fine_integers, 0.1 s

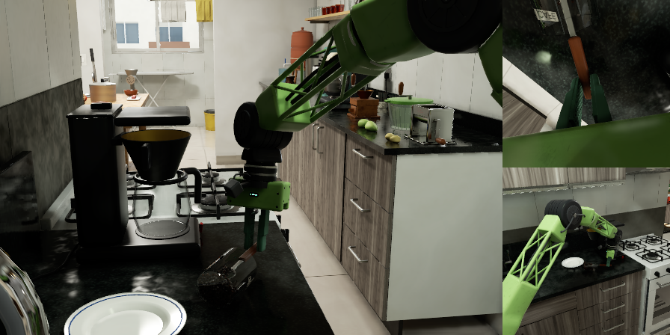R 955 -144 33, -6 17 -98, 94 34 0, 15. Base. Camera 323 553 428, 66 -72 -24, -74 -68 0
95480,-14409,3334,-17188,-24455,-1595,1466,0,0,0

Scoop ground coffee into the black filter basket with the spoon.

95327,-14682,3435,-17199,-24471,-1547,0,7,0,2
